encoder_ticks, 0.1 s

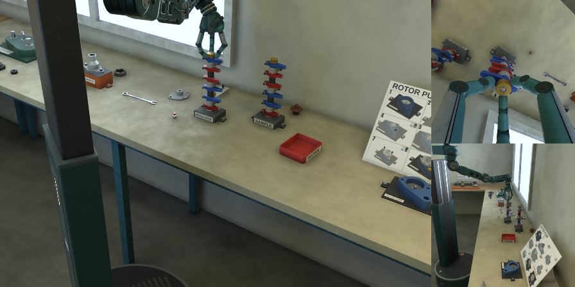R joints -48 61 35 -40 -105 -82, 504 374 279, 0 0 -100, -53 85 0, 34, tips 0 -26 152, 22 13 152, -22 13 152. Torso joints 813. Base. Camera -298 -1302 1037, 38 76 -53, 90 -43 2
1500,2746,2450,1596,850,1116,34,0,-26,152,22,13,152,-22,13,152,813,0,0,2048

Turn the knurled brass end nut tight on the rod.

1499,2746,2448,1597,850,1118,50,0,-33,153,30,17,152,-30,17,152,813,0,0,2048
